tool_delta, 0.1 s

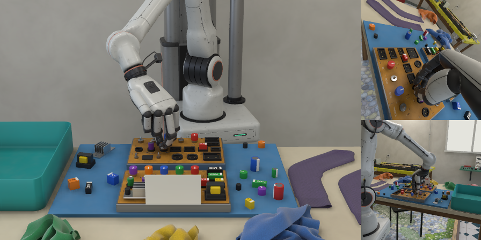R -57 619 1389, 2 100 3, 65 1 -76, 3, tips 21 53 176, 34 77 178, 9 78 177, -15 61 80, -31 60 73. Base. Camera 684, 0 37 93, 100 1 0

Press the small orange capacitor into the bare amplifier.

R501499509500500500497t503524491i496486495m499489495r500501500l501500500 B500500500
